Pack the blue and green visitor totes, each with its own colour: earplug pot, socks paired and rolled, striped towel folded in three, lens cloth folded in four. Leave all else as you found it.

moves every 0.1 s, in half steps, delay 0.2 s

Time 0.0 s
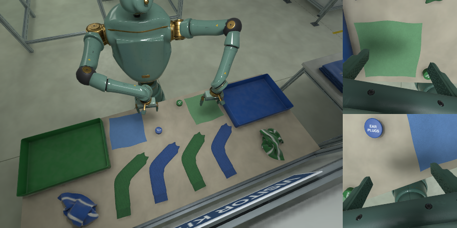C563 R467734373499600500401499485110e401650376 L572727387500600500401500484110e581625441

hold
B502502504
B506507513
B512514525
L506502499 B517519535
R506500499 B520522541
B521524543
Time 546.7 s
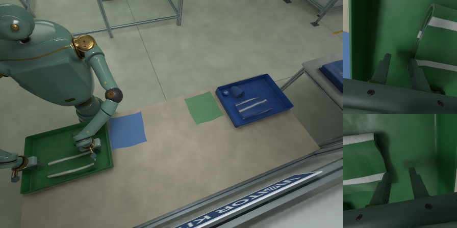C563 R303759286502600501406502467034e245678319 L384760313497600498406497467034e427679368

R503426532 L472426526
R507426543 L463426535
R507436543 L466434534
R506450535 L474450528
R504472518 L486474515
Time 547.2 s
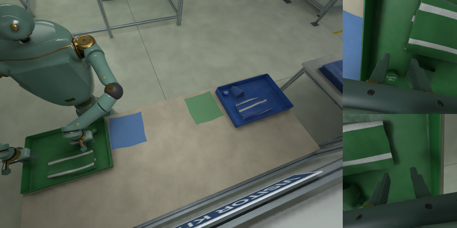C563 R304741293500600499406500466038e239668319 L378741319500600499406500466038e430667366

R502490507502500501503 L494490505502500501503
hold
R500500500500500500495 L500500500500500500495
hold
hold
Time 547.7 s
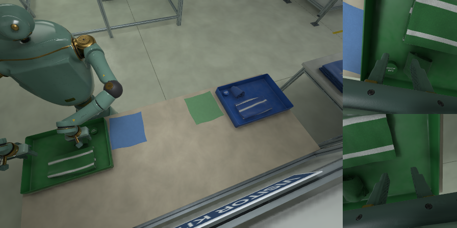C563 R304736296500600500406500466039e238665319 L375736322500600500406500466041e431663366

L499498502
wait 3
B500505500
B500514500
B499524499
B499533499
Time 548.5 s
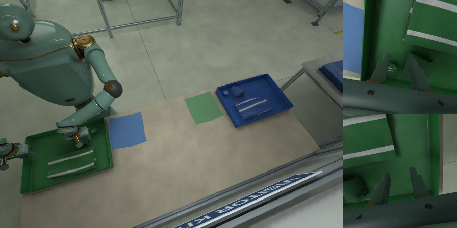C563 R305736296500600500406500466036e239665319 L375736322500600500406500466036e431663366

B499542499
B499549499
R503498502 B499554499
B499559499
B498561498
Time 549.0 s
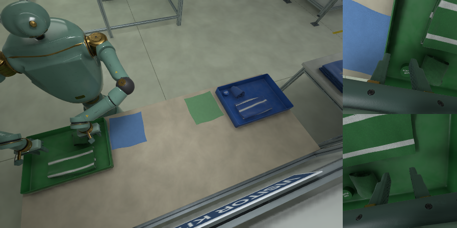C563 R321736303500600500406500466036e255665327 L392736329500600500406500467036e448663372

B498561498
B499560499
B499557499
B499552499
B499545499
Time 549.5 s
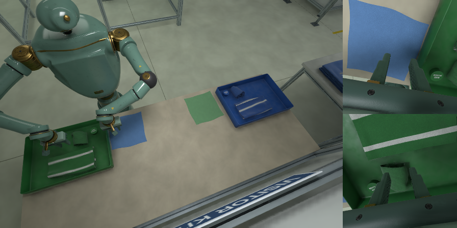C563 R350736315500600500406500467036e283665338 L421736340500600500406500467036e476663383

B499538499
B499528499
B499518500
hold
hold
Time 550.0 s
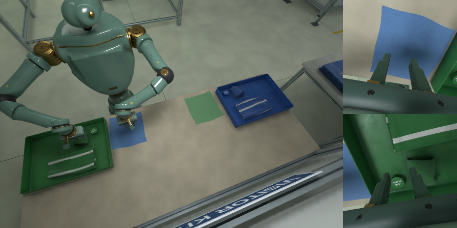C563 R370736323500600500406499467036e303665347 L441736348500600500405500467036e497663391

hold
hold
hold
hold
hold
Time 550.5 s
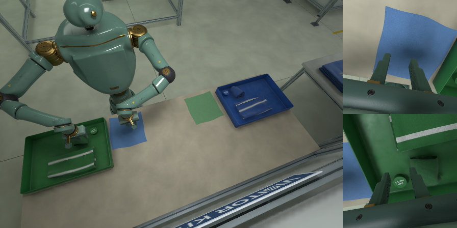C563 R371736323500600500406500467036e305665347 L442736348500600500405500467036e498663392

R511500511 L501502498
R526502525500502500503 L508506496500502500503
R546504543 L513510493
R559506555499502502496 L519514489499502502495
R566508561499502502500 L520516487499502502500
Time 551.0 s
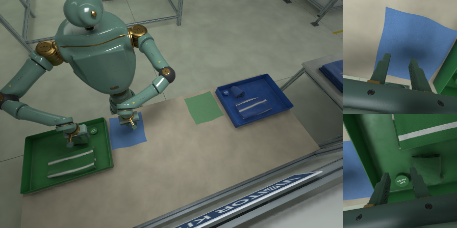C563 R374736326500600500405500467039e307665347 L443737348500600500405500468039e498663392

R570508564499504502495 L520516487499502502500
R568508565500504500505 L518516486499502502500
R568506565500502500500 L518516486499504502500
R568508565502502501500 L518516486
R571508565 L520516487499502502503
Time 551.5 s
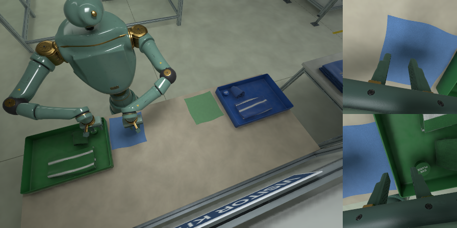C563 R391738341499600499405498470034e321667341 L448741344499600500405499470034e499666393

R571508565500504500500 L520516487499502502500
R570506566 L520516487499504502496
R568506565500502500503 L519516485
R567508564500502500500 L518516486500502500500
R563514559500504500495 L517518488500502500500
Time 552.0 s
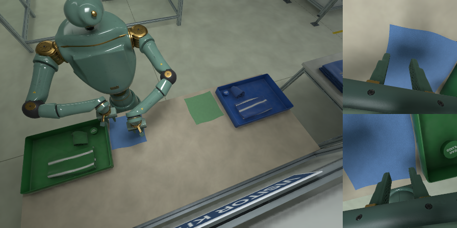C563 R409741358497600499404497473034e343669339 L453745341497600499404497473037e500670394

R560518553500502500500e575522520 L515522491499502502505
R553528546e561532522 L510526493
R546536538e552534525 L508528496
R542540534e545534527 L505530496
R541540532 L507532498
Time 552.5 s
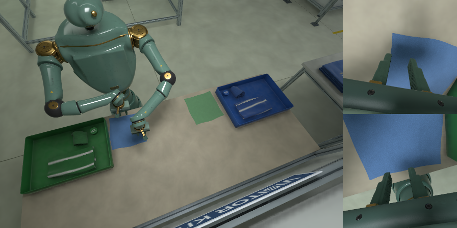C563 R425745372496600499403496474032e363674343 L457751338496600499403496474032e499674395

R540542533 L506532499
R541544532 L506532499
R541542532 L507532498
R541542532 L506532499
R540540533 L506530499
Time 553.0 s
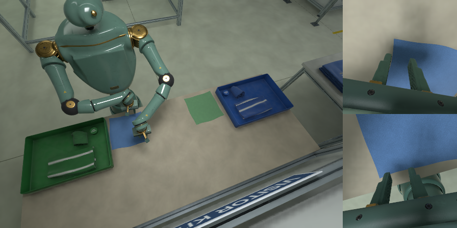C563 R436756381496600499403496474032e375682351 L459759337496600499403496474032e497679395

R537538531 L507528498
R530530523 L504522498
R521520516 L501516498
R511510509 L500508500
hold
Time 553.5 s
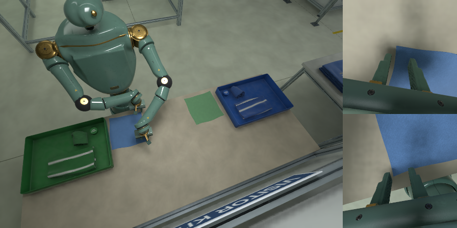C563 R446767388496600499403496474032e385690361 L460767336496600499403496474032e494683395

hold
hold
R496504499 L498502499
R494510498 L496508499
R492514497 L493514500
R492516494 L493516500
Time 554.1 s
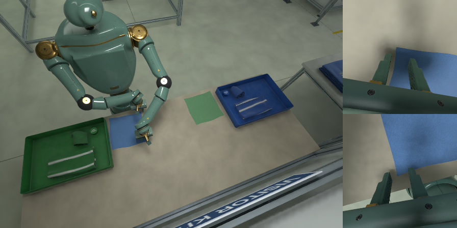C563 R447768389497600499403497474032e386691362 L460768336497600499403496474032e494684395

R494516495 L494516498
R497516498 L496516499
R500512500 L498512499
R500508500 L500508500
R500504500
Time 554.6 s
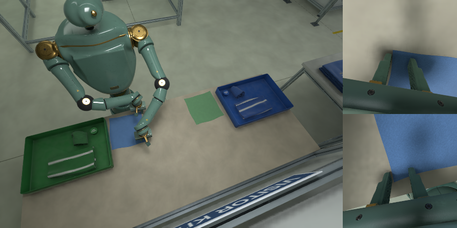C563 R445772388497600499403497474032e384693363 L459773336496600499403496474032e491687395

hold
hold
R500502500
R500504500500500500494 L502502501500500500495
hold
hold
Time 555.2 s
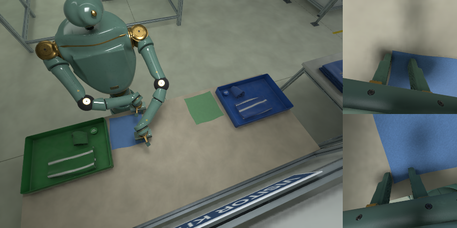C563 R446774388497600499403497474032e384694363 L459773336497600499403496474032e490687395

L502502501500500500505
hold
hold
R500504500500500500496 L500502500500500500496
hold
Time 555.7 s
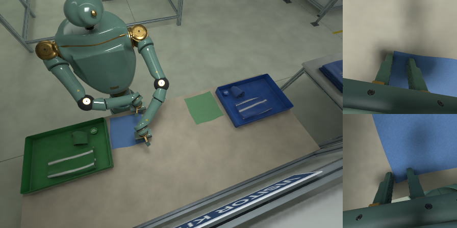C563 R446774388497600499403497474026e384694364 L459773336497600499403497474027e490687395

hold
hold
R500504500500500500495 L499502502500500500495
hold
hold
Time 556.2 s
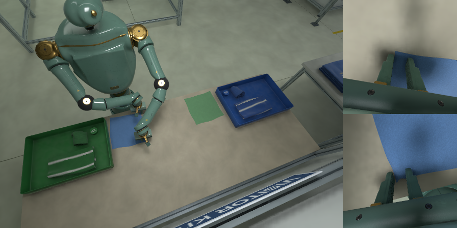C563 R446774388497600499403497474018e384694364 L459774336497600499403497474018e490687395

L502502501
hold
hold
R500504500500500500496 L500502500502500501495
hold
R499504502500500500496
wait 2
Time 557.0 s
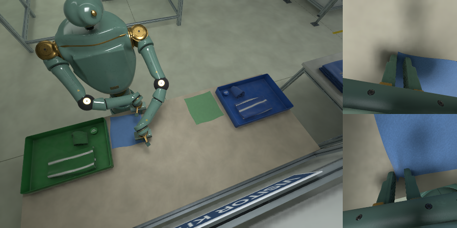C563 R446774388497600499403496474018e385694364 L459774336497600499403497474013e490687395

R500504500
R500504500501500498495 L502502501500500500496
hold
hold
hold
R499504502500500500497 L500502500500500500497
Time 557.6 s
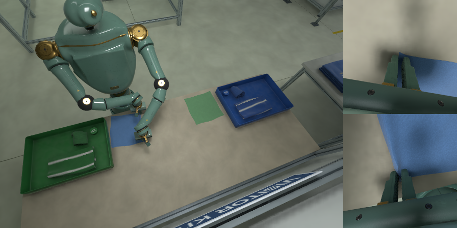C563 R446774388497600499403497474009e384694364 L459774336497600499403497474009e490687395

hold
R500504500500500500505 L500502500500500500506
R500504500500500500497 L500502500500500500497
R499504502500500500497 L500502500500500500497
hold
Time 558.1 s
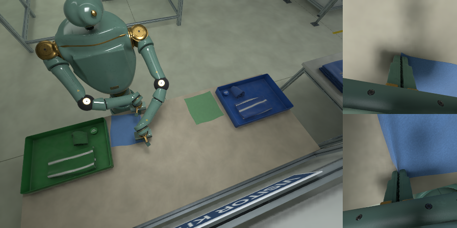C563 R446774388497600499403497474004e384694364 L459774336497600499403497474005e490687395

hold
hold
R497504500502500501504
hold
R500504500
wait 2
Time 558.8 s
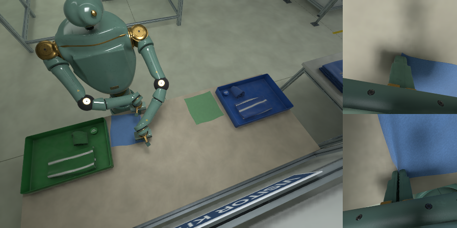C563 R446774388497600499404497474002e384694364 L459774336497600499403497474000e490687395

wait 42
L499494502
L499486502500500500509
L497484500
L492490501501502498512
L489496501501504496500
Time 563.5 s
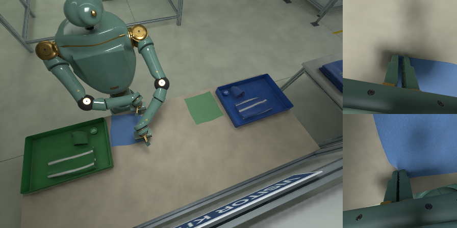C563 R446774388497600499404497474002e385694364 L459772336497600499403497474008e491687395

L487498500501504496511
L489500501
L489502501501502498503
L490506503
L494510501501502498500
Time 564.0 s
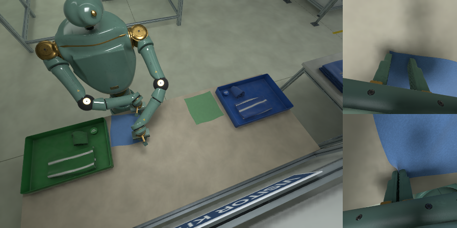C563 R446774388497600499404497474002e385694364 L456771336499600500403499476034e489686394

L497514500
L499514502
L500508500
hold
hold
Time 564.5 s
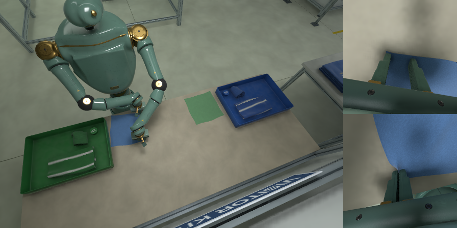C563 R446774388497600499404497474002e385694364 L455774336500600500403500478034e487687393

L502504501500500500494
hold
hold
hold
L500504500500500500496
hold
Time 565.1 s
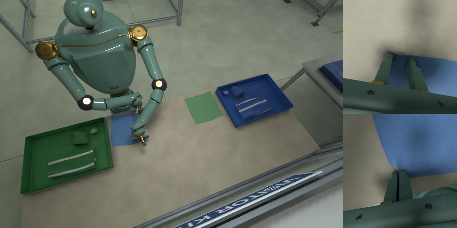C563 R446774388497600499403497474002e385694364 L455774336500600500403500478028e487687393

L500504500500500500494
hold
L500504503500500500495
hold
hold
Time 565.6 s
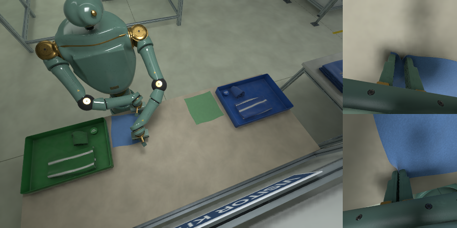C563 R446774388497600499404497474002e385694364 L455774336500600500403500478018e487687393

hold
L502504501500500500496
hold
hold
hold
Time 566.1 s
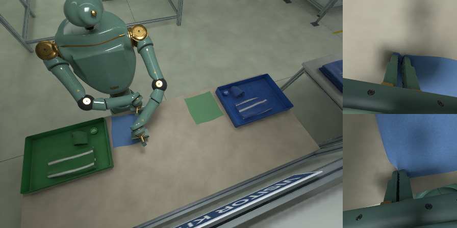C563 R446774388497600499403497474002e385694364 L455774336500600500403500478010e487687393

L502504501500500500497
hold
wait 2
L502504501500500500497
hold
hold
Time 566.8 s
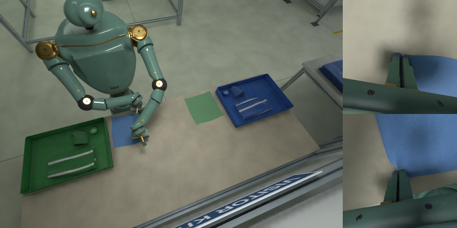C563 R446774388497600499403497474002e385694364 L455774336500600499402500478001e487687394

hold
hold
L502504501500500500504
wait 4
R502500501 L504500501
R506494499500500497500 L510496500501498498500
R510488500501498496500 L516488499
R513482500501498496500 L516482499500498500500
R514480501501498496500 L517478501
R517480501 L520480500502496501500
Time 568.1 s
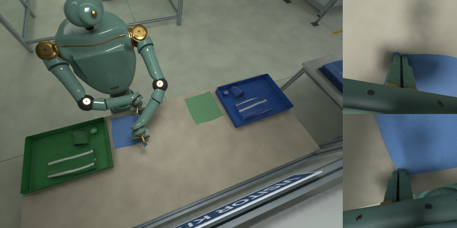C563 R447772388498600499404498474002e385693363 L457773336501600500403501477002e488687394

R522480501501498498500 L526482502
R524482501 L529482502500496500500
R524482501500498500500 L530482503
R522482501500498500500 L529482502500496500500
R523482503500498500500 L528482504500496500500
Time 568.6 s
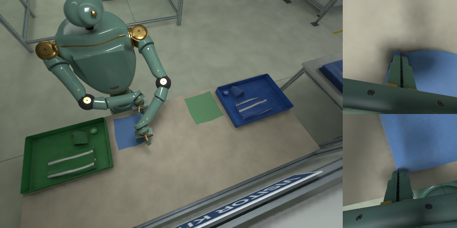C563 R452767388500600500404500472002e387691364 L462768336500600500403500475002e494684395

R524484501500498500500 L529482502500496500500e521482506
R524484501 L530484503500496500500
R522484501498498499500 L528484504500496500500
R517484501 L523486503500496500500
R514488501500498500500 L519488502
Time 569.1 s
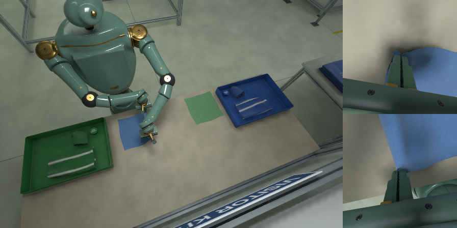C563 R458763388500600500404500471002e392689367 L470763337500600500404500471002e499680397

hold
hold
L500498500
R500498500
hold
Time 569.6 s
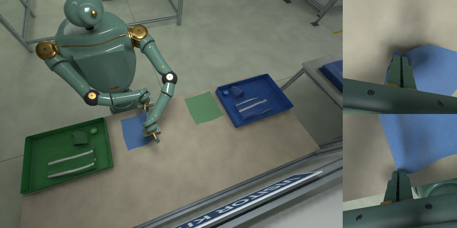C563 R461761388500600500405500469002e394687368 L474761337500600500405500470002e502679399

L499500502
hold
hold
R502498501
hold
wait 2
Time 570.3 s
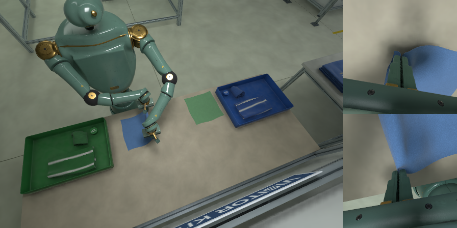C563 R461761388500600500405500469002e394687368 L474761337500600500405500470002e502679399

R493498500501500496500 L496498499500500497500
R487496497502498494500 L490496497499498494500
R479490491502498491500 L482494494499498492500
R471488488503498490500 L477494490499498492500
R467486487503498487500 L475492491499498489500
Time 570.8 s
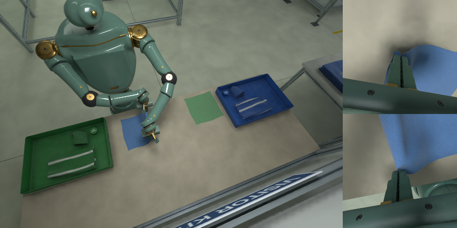C563 R460760388503600501405503469002e392687366 L473761337502600500405502469002e501678398

R466488489503500487500 L475492491499498489500
R466490489503500487500 L472494491499500489500
R467492487503498490500 L473496489499500489500
R467494487503498490500 L473496489499498492500
R464496488501498488500 L472498491499498492500
